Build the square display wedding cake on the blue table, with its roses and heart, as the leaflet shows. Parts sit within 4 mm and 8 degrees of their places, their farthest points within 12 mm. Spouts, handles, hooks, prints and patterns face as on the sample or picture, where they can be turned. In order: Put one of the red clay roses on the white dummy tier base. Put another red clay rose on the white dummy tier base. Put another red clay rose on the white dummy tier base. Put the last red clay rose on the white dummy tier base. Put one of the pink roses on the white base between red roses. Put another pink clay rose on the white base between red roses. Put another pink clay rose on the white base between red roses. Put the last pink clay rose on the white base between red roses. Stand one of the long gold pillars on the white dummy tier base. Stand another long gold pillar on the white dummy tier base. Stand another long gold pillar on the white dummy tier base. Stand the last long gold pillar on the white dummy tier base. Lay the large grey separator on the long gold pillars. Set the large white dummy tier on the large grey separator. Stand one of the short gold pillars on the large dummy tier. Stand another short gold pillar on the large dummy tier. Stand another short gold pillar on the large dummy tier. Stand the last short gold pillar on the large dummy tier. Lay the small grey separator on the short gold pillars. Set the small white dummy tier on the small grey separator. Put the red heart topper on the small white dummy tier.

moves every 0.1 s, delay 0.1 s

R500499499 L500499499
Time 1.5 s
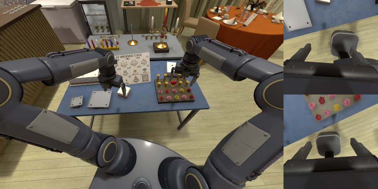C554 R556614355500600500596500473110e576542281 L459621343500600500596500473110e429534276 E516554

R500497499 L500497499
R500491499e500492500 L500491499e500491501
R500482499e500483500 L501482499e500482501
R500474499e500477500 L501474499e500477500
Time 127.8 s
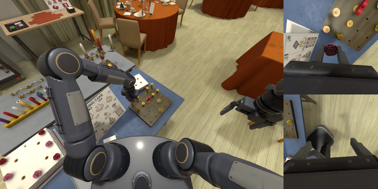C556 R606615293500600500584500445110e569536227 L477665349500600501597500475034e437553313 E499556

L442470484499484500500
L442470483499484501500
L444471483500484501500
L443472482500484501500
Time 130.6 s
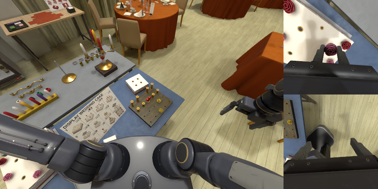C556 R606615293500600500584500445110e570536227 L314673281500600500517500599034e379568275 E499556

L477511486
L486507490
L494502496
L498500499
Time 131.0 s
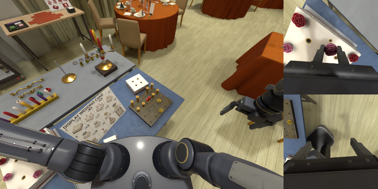C556 R606615293500600500584500445110e570536227 L305678275500600500515500599034e373579272 E499556

hold
hold
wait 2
L502498500
L503498501
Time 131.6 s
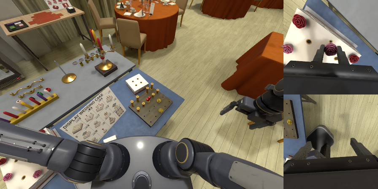C556 R606615293500600500584500445110e570536227 L304678275499600500515500599034e372580272 E499556

hold
hold
hold
L500503499
L500508499
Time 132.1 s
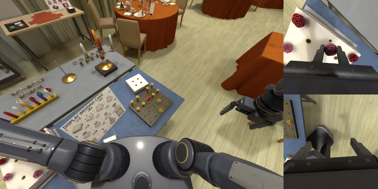C556 R606615293500600500584500445110e570536227 L305678276499600500515500599034e373579272 E499556

L501512499
L501513500
L500512500
L500510500
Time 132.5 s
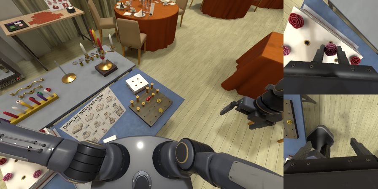C556 R606615293500600500584500445110e570536227 L305682275500600500515500599034e371582272 E499556

L501510500
L501510500
L502511499
L501511499500500499500
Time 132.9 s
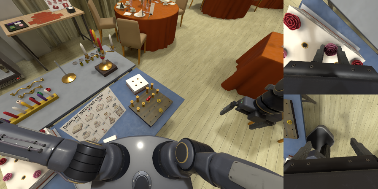C556 R606615293500600500584500445110e570536227 L305687276499600500515500599034e370585272 E499556

L502509500
L502507500
hold
hold
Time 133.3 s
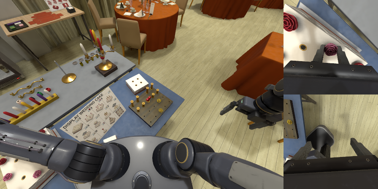C556 R606615293500600500584500445110e570536227 L304690276500600500515500599034e369587272 E499556

hold
L502502500
L502500500500500500515
L502499500
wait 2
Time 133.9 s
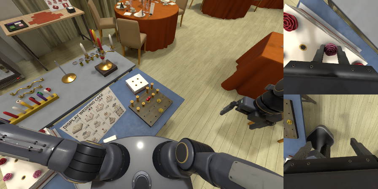C556 R606615293500600500584500445110e570536227 L305690276500600500515500599041e370587272 E499556

L500497499
L500488499
L502478500
L512471505
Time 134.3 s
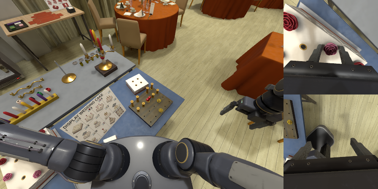C556 R606615293500600500584500445110e570536227 L305688275500600500515500599049e370586272 E499556

L523470511
L536468518500505500500
L546468522500511499500
L552469524500514499500
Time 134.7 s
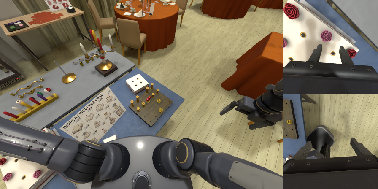C556 R606615293500600500584500445110e570536227 L313676280499600500518500598049e377572274 E499556

L556470526500516500500
L556472526500517500500
L557471527500517499500
L556472526500517499500
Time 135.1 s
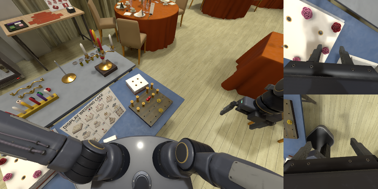C556 R606615293500600500584500445110e570536227 L335664290499600500539500592049e391553274 E499556

L555473526500517499492
L557473527500517500500
L557474527500517500500
L557477527500517499500
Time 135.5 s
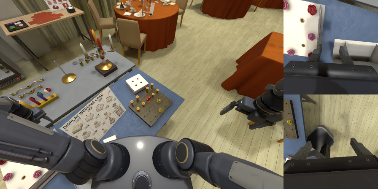C556 R606615293500600500584500445110e570536227 L358653301499600500560500580049e406541269 E499556

L558482528500518499500
L560488529500518499500
L560494528500518500500
L560497529500518500500
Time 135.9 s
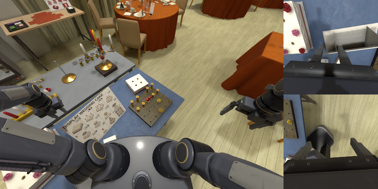C556 R606615293500600500584500445110e570536227 L382645313500600500578500562041e414536263 E499556

L560499529500518499500
L561500529500519499500
L561500529500519499500
L561500529500518500500
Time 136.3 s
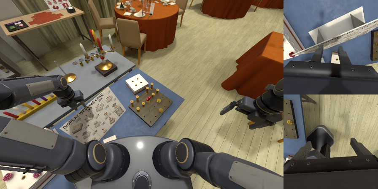C556 R606615293500600500584500445110e570536227 L407645325500600500592500540041e415535266 E499556

L560501529500518500500
L561506529500519499500e504509537
L559512528500518499500e506513542
L555522526500517499500
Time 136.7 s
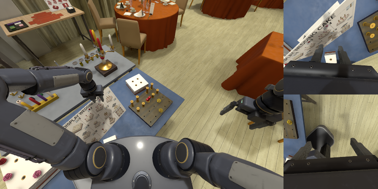C556 R606615293500600500584500445110e569536227 L432646338499600500599501514041e417538279 E499556

L552531525501516499500
L548538523501514499500
L547542522501514500500
L545543522501514500500
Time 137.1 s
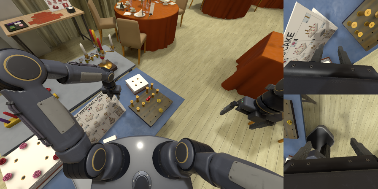C556 R606615293500600500584500445110e569536227 L454657348500600500600500491041e423546300 E499556

L541541520500513500500
L535537517500508499500
L528530514501504499500
L520520509
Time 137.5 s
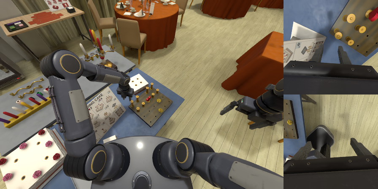C556 R606615293500600500584500445110e569536226 L472675356500600499596500474041e435559318 E499556

L513513505
L506506503
hold
hold
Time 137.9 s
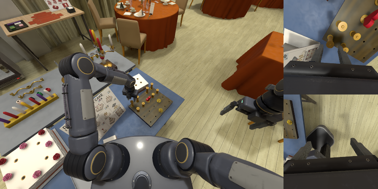C556 R606615293500600500584500445110e569536226 L478681360500600500596500473041e441564323 E499556

hold
L499500499
hold
L498501498
hold
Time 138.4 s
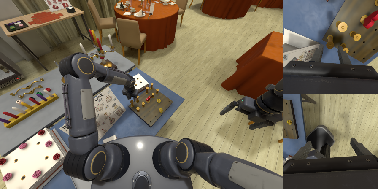C556 R606615293500600500584500445110e569536227 L478681360500600500596500473041e441564323 E499556

L498500499
hold
hold
L499506499
L499514499
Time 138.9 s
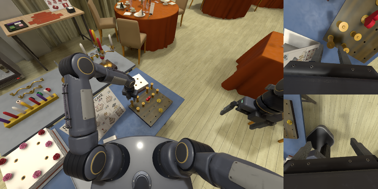C556 R606615293500600500584500445110e569536227 L477682360500600500596500473041e440564323 E499556

L499517499
L499515499
L499513498
L499513499
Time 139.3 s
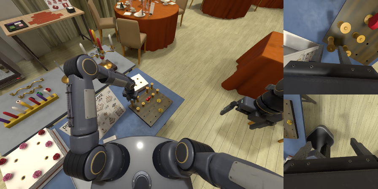C556 R606615293500600500584500445110e569536226 L477688359500600500596500473041e442568325 E499556

L500512499
L500512499
L500512499
L499511499
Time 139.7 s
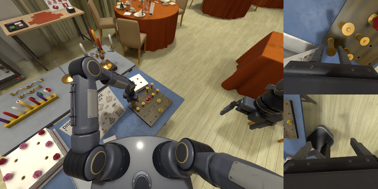C556 R606615293500600500584500445110e569536227 L477693359500600500596500473041e443571328 E499556

hold
L499501500
hold
L500500499500500500480
hold
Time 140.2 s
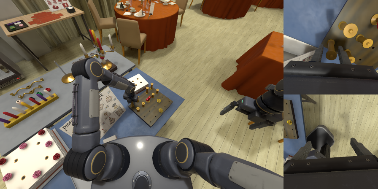C556 R606615293500600500584500445110e569536227 L477696359500600500596500473041e444573329 E499556

hold
hold
hold
hold
hold
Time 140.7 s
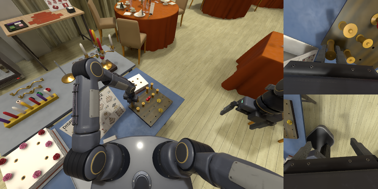C556 R606615293500600500584500445110e569536227 L477696359500600500596500473025e444573329 E499556

L499500499500500500495
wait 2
L499496499
L499491499
L500483500
L499476500e491486492
L493469498e486482488
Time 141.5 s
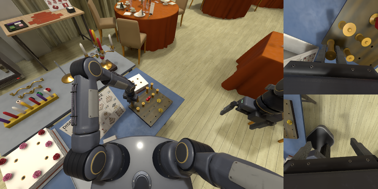C556 R606615293500600500584500445110e569536226 L477693359500600500596500473025e444571327 E499556

L486464497e481477483
L478456495500499500500e476472476
L471447494500498500500e471467469
L465443493500495500500e470466463
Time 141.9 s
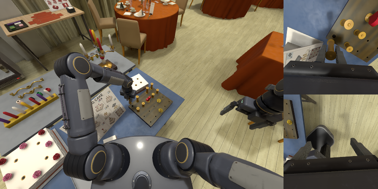C556 R606615293500600500584500445110e569536226 L472679359500600500596500473025e436562320 E499556

L464444492499492500500e473469460
L463444491499490500500e476472458
L461444490500489500500e478474455
L459447489500489500500
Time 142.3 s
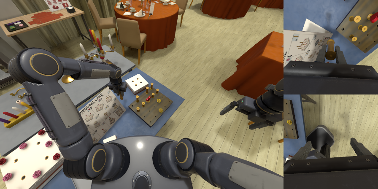C556 R606615293500600500584500445110e569536227 L458655356500600500599500483025e425548304 E499556

L457450487499488500500
L452457486499486501500
L446466483500484501500
L440478480500483500500
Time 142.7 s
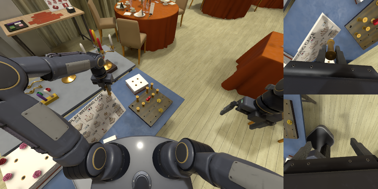C556 R606615293500600500584500445110e569536227 L440635351500600500600500501025e418540285 E499556

L438489477500482500500
L435497475500481500500
L437501473500481501500
L437503471500481501500
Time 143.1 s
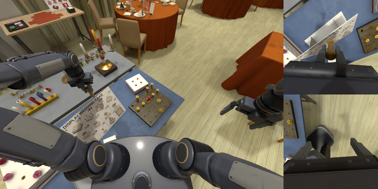C556 R606615293500600500584500445110e570536227 L415629342500600500597500526025e415536271 E499556

L440505471500482500500
L440509469500481500500
L442514468499481500500
L443517466500481501500
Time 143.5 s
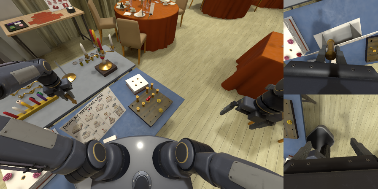C556 R606615293500600500584500445110e570536227 L390631330501600500586499551025e414536265 E499556

L444518465500482501500
L447518464500482501500
L446519462500482500500
L447519461500482500500
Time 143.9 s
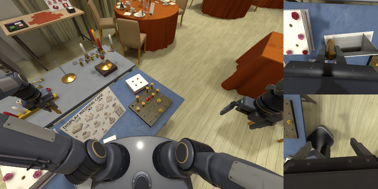C556 R606615293500600500584500445110e570536227 L366639316500600500570500572025e410538267 E499556

L448519460500482501500
L451519459500482501500
L452519458500482500500
L453519457500482500500
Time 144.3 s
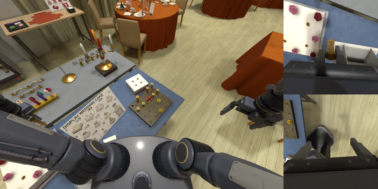C556 R606615293500600500584500445110e570536227 L345647300500600500549500587025e402543270 E499556

L453519454500482501500
L456519454500483501500e470525495
L457518453500483501500e469529492
L458518453500483500500e469532490
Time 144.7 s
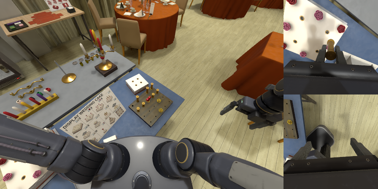C556 R606615293500600500584500445110e570536227 L326655281500600500525500597025e390553271 E499556

L461517455500484500500
L466516458500488501500
L473513465500493501500
L482508477
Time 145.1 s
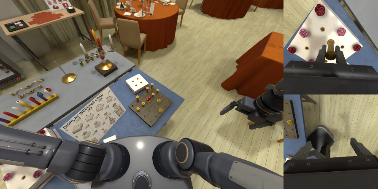C556 R606615293500600500584500445110e570536227 L309663262501600500503500600025e378567266 E498556

L489505485
L494502492
hold
hold
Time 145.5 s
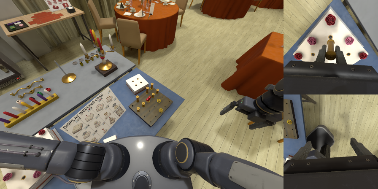C556 R606615293500600500584500445110e570536227 L303666255500600500501500600025e374574263 E499556

hold
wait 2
L502498501
L503498501
hold
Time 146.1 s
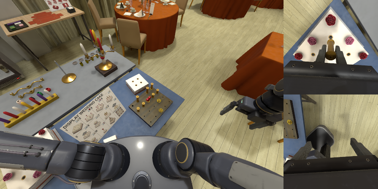C556 R606615293500600500584500445110e570536227 L303665255500600500501500600025e374573263 E499556

hold
L501499500
hold
L500503500
L500508499
L500516499
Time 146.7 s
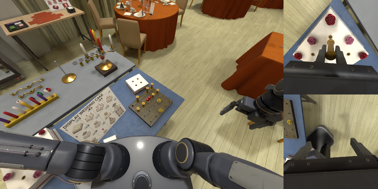C556 R606615293500600500584500445110e570536227 L303666255500600500501500600025e374573263 E499556

L500522499
L501521500
L501515500
L501510500
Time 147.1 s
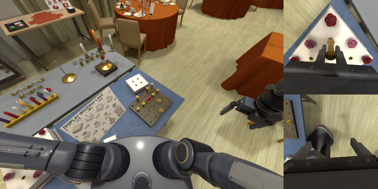C556 R606615293500600500584500445110e570536227 L304675255500600500501500600025e372578263 E499556

L501510500
L501510500
L501511500
L501511500
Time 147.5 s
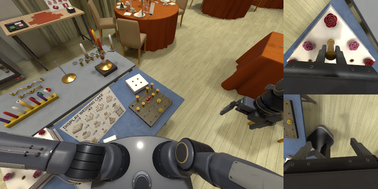C556 R606615293500600500584500445110e570536227 L303678255500600500501500600025e370580263 E499556

L501509500
L501506500
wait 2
L501501500
L501499500500500500517
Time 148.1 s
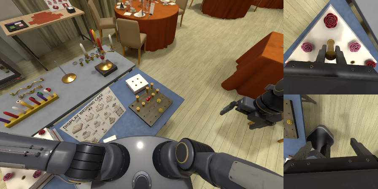C556 R606615293500600500584500445110e570536227 L303680255500600500501500600025e370582263 E499556

hold
hold
hold
hold
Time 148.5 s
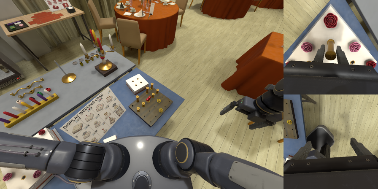C556 R606615293500600500584500445110e570536227 L303680255500600500501500600039e370581263 E499556

hold
L501497500
L501490500
L501481500
L501472500
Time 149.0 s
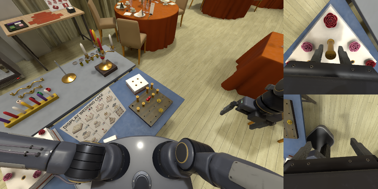C556 R606615293500600500584500445110e570536227 L303679255500600500501500600042e371580263 E499556

L503469501
L513468507
L526470516500501500500
L541473525500506500500
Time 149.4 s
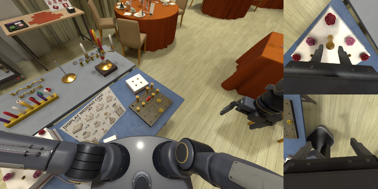C556 R606615293500600500584500445110e570536227 L305668256500600500501500600042e375572264 E499556

L550476531500512500500
L556479534500516500500
L556482534500518499500
L557482535500518499500
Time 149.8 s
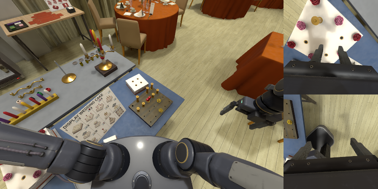C556 R606615293500600500584500445110e570536227 L324658268499600500515500599042e388554267 E498556

L557482535499518499500
L557482535500518500500
L556483534500518500500
L556485534500518499500
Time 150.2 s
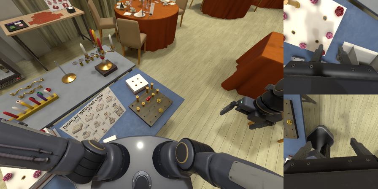C556 R606615293500600500584500445110e570536227 L347650283499600500540500591042e404541264 E499556

L558488536500518499500
L558492536500518499500
L558495536500518499500
L557497536500518499500
